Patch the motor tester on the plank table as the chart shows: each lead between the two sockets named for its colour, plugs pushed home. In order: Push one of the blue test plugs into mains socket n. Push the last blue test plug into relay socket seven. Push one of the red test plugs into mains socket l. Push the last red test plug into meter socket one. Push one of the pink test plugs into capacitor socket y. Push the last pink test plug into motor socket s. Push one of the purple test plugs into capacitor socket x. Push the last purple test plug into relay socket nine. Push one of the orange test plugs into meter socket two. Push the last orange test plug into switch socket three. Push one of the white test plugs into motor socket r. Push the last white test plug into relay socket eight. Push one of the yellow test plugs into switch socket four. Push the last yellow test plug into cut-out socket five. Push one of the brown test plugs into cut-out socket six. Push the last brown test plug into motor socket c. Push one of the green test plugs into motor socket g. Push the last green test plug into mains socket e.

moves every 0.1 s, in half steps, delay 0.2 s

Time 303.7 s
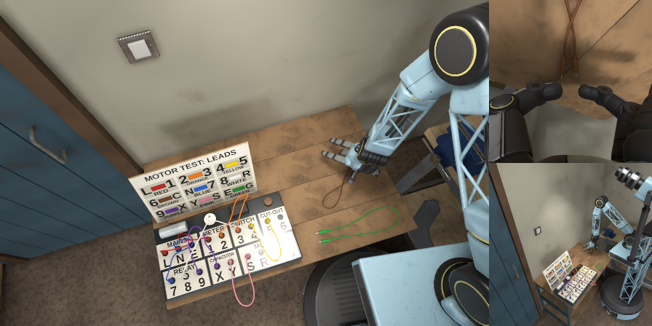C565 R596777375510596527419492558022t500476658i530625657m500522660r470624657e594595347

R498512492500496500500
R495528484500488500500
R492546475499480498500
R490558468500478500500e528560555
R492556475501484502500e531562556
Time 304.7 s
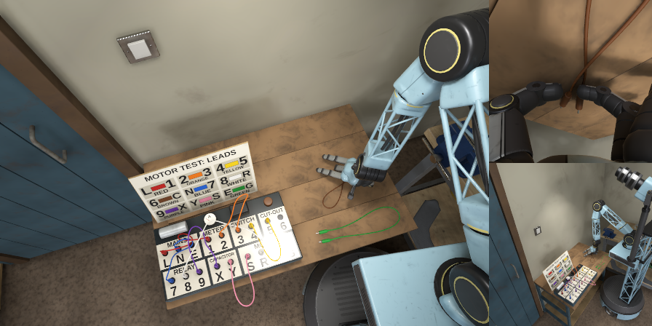C565 R594792368506596528410492544018t500477657i530625657m500519659r470624657e599610360

Rt500502502
R498510501t500502502m500501502
Rt500503501m500502501
Rt500503501
Rt500503501
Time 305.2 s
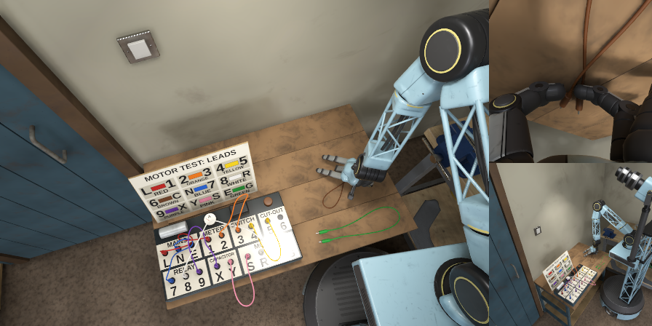C565 R594792368506596528410492544011t500481657i530625657m500515659r470624657e600610360

Rt500503502
hold
R498508501t500502502
R498504501t500502502
R498496501t500502502
R498478501t500503501
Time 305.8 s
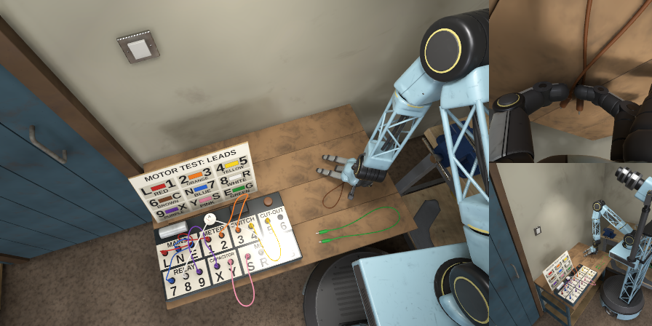C565 R594792368505596528410492544007t500486656i530625657m500516658r470624657e600611360

R500456500t500504500
R502438499t500504500
R500434500t500504500e492432444
R500448500t500504500e488446453
R499468498t500500499m500498499
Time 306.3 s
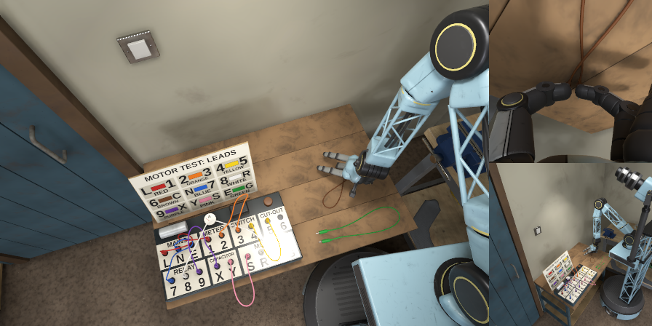C565 R593783368505596528410492544004t500490658i530625657m500517660r470624657e600602354

R501486502t500503497i500497503m500491496r500497503
Rt500499500i500499500m500497500r500501500
Ri500500499m500496501
Ri500502498m500497501r500501499
R503500505t500493501m500499501
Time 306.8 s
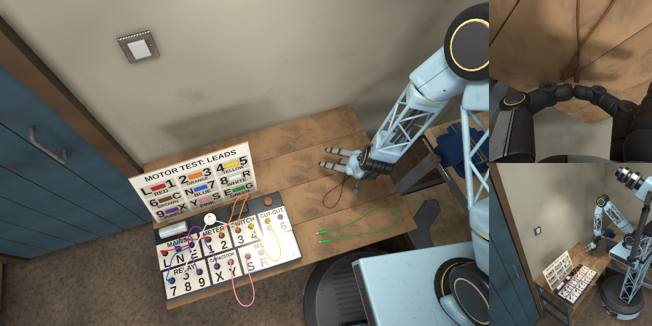C565 R593775368505596528410492544000t500493657i530623658m500513658r470623658e599593347

R516504535t500490500m500504500
R529508560t500487501m500508500e540512520
R523508547t500489500m500509500e536510518
hold
hold
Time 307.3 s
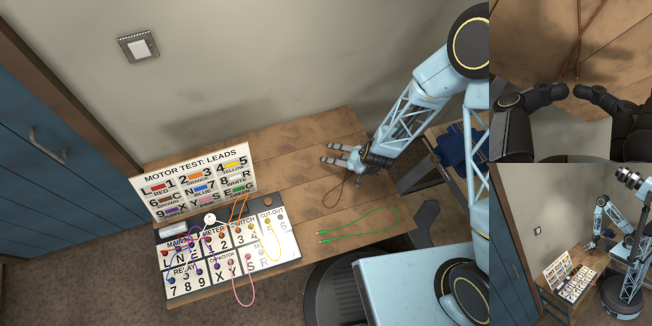C565 R597776375506596528410493544008t500484658i530625656m500515660r470624657e603595349

R499500498
R502502499
R496508493500504500500
R489518486500510500500
R482532474500520500500
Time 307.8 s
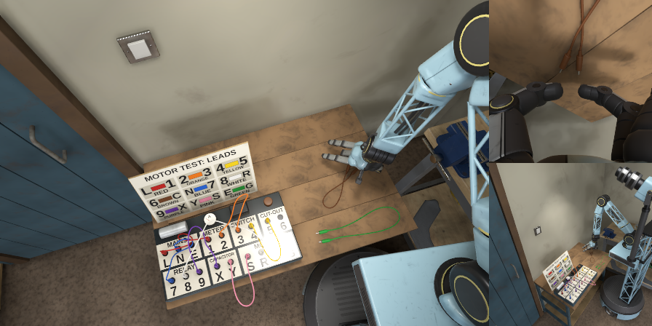C565 R598777377505596528410492544022t500477658i530625656m500522660r470624657e605595350

R477546465500526500500
R480550467500524500500e470552532
R486548476500518500500e476550531
R493538488
R497530495500502500500
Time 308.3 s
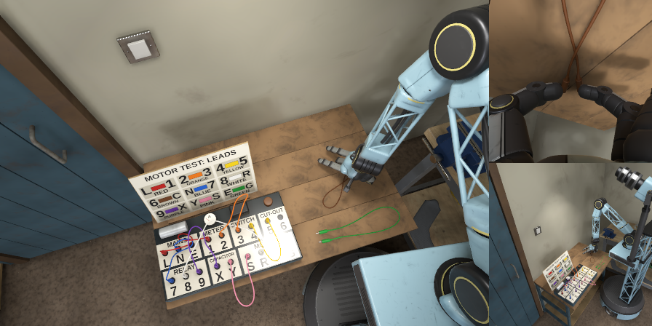C565 R593786370510596526420492559022t500477658i530625656m500522660r470624657e599605356

R500516500
hold
Rt500498502
hold
Rt500501502m500500502
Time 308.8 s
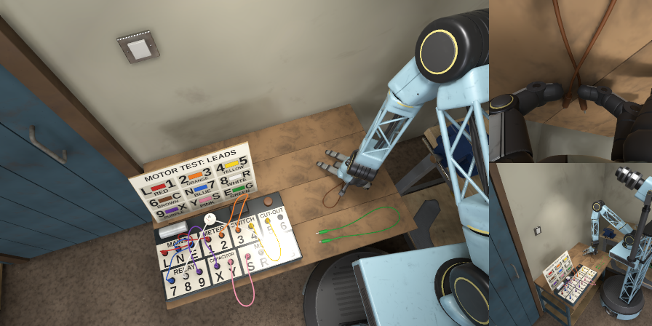C565 R592792369512596526422493562020t500477656i530625656m500521659r470624657e597611360

Rt500504502m500497502
hold
Rm500501501
Rt500503501
hold
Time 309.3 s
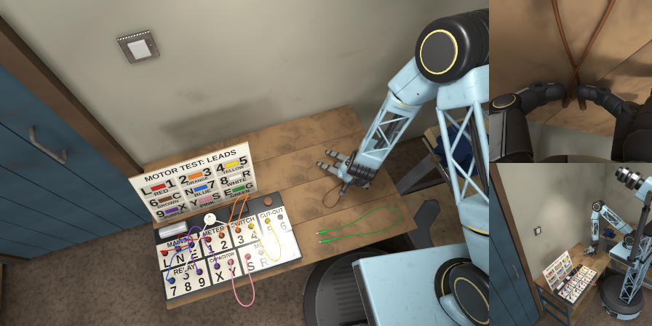C565 R592792369512596526422492562015t500480657i530625656m500519659r470624657e597610360

Rt500502501
Rt500502501
Rt500502501
Rt500502501
hold
Rt500502502
Rm500502502
hold
Rt500502501
hold
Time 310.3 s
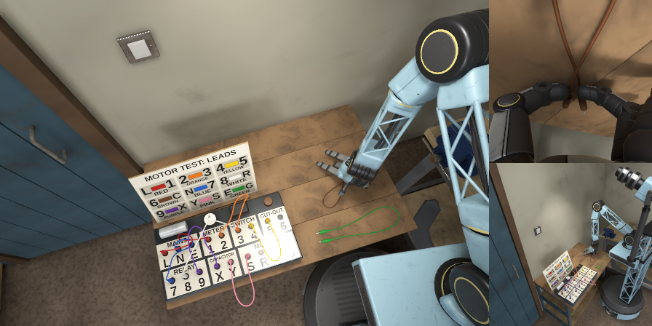C565 R592792369512596526422492562011t500486657i530625656m500520658r470624657e598611360

Rt500502501
Rt500502501
hold
hold
Rt500502501m500502502
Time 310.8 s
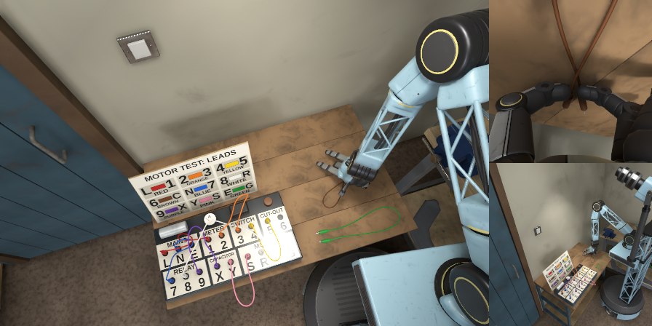C565 R592792369511596526422492562008t500489656i530625656m500520658r470624657e598611360

hold
hold
Rt500502501
hold
hold
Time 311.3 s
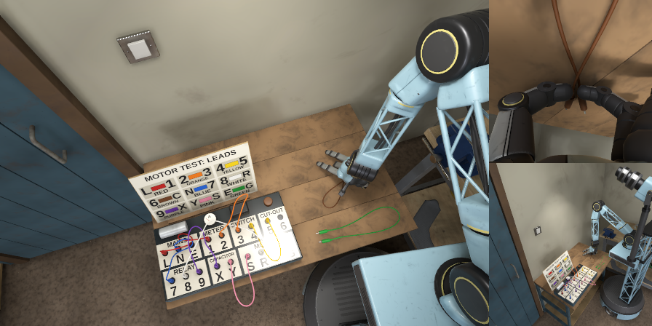C565 R592792369511596526422492562006t500491656i530625656m500520658r470624657e598611360

Rt500502501
hold
Rt500502501
Rt500498500i500499501m500500501
Rt500502498i500495505m500493498r500496504
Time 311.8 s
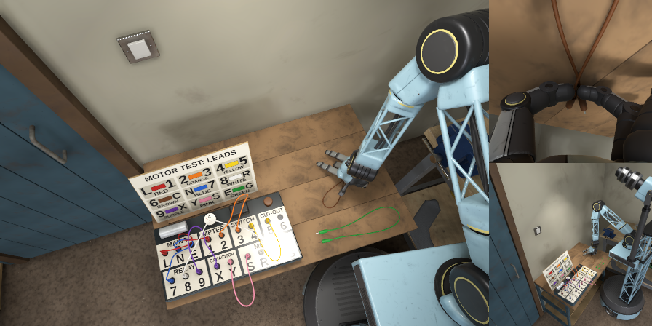C565 R592792369511596526422492562003t500494657i530625656m500520658r470624657e598611360

Rt500506496i500493506m500486495r500493506
Rt500509494i500493506m500482492r500493506
Ri500492506r500492506
Rt500509495i500492506r500492506
Rr500492506
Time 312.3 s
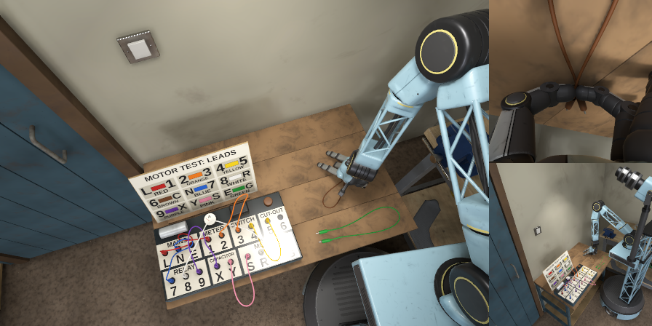C565 R592792369511596526422492562000t500495655i530620661m500516657r470618662e598611361

Ri500492506r500492505
Rm500484493r500492505
Ri500492506r500492505
Rt500509494m500484492r500492505
Rt500510494r500493504
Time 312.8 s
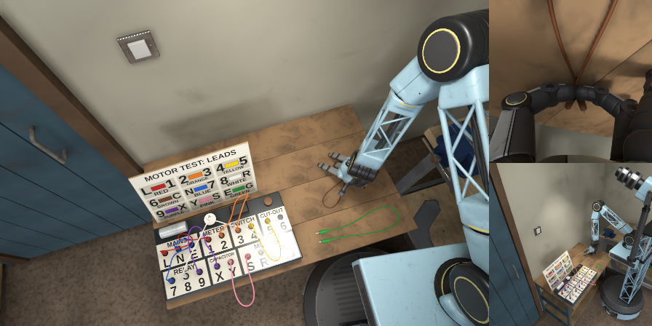C565 R592792369510596527422491562000t500495656i530617664m500516657r470607670e599611361

Ri500492506m500484492r500496502
hold
Rr500498501
R502504499m500483492
R502500499r500498501
